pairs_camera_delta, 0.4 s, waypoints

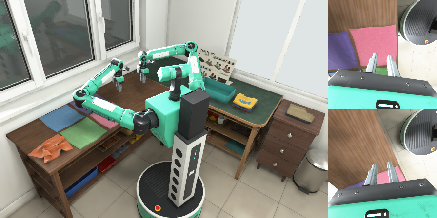R -170 -234 1910, -6 80 60, 58 51 -63, 25. L -342 -152 1789, -4 80 60, 59 51 -63, 25. Base. Camera 1963, 5 -80 -60

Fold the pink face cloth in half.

R: position x=+0 y=+0 z=+0 rotation rx=+0.0 ry=-0.1 rz=+0.1 | L: position x=+0 y=+0 z=+0 rotation rx=+0.0 ry=+0.0 rz=+0.1 | base forward=-7 left=+41 turn_left=+10.0
